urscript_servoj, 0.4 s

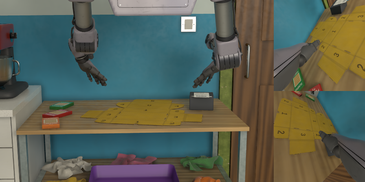R joints 22 12 80 28 -81 -39, 550 -315 957, -13 -11 -99, 78 61 -17, 28, tips 55 104 74, 30 140 101, 5 154 102, -20 145 98, -44 120 88. L joints 41 2 51 18 -70 -40, 644 249 957, -14 10 -99, -80 58 17, 28, tips 55 -104 74, 30 -140 101, 5 -153 102, -20 -145 97, -44 -120 88. Torso joints 626. Base. Camera -1346 89 1309, 98 -3 -18, -3 -100 -1
servoj([0.3837, 0.2049, 1.4019, 0.4955, -1.4191, -0.6872]) # right
rq_move(181) # right
set_thumb([0.055, 0.104, 0.074]) # right
set_index([0.030, 0.140, 0.101]) # right
set_middle([0.005, 0.154, 0.102]) # right
set_ring([-0.020, 0.145, 0.098]) # right
set_little([-0.044, 0.120, 0.088]) # right
servoj([0.7108, 0.0323, 0.8866, 0.3178, -1.2231, -0.6936]) # left
rq_move(181) # left
set_thumb([0.055, -0.104, 0.074]) # left
set_index([0.030, -0.140, 0.101]) # left
set_middle([0.005, -0.153, 0.102]) # left
set_ring([-0.020, -0.145, 0.097]) # left
set_little([-0.044, -0.120, 0.088]) # left
set_torso([0.626])
set_base([0.000, 0.000, 0.0000])

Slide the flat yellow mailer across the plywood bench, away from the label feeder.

servoj([0.3834, 0.2067, 1.4163, 0.4959, -1.4320, -0.6805]) # right
rq_move(179) # right
set_thumb([0.055, 0.104, 0.075]) # right
set_index([0.030, 0.143, 0.098]) # right
set_ring([-0.020, 0.144, 0.098]) # right
set_little([-0.044, 0.122, 0.085]) # right
servoj([0.7068, 0.0326, 0.9082, 0.3162, -1.2404, -0.6878]) # left
rq_move(180) # left
set_thumb([0.055, -0.104, 0.075]) # left
set_index([0.030, -0.143, 0.098]) # left
set_little([-0.044, -0.122, 0.085]) # left
set_torso([0.584])
set_base([0.000, 0.000, -0.0001])
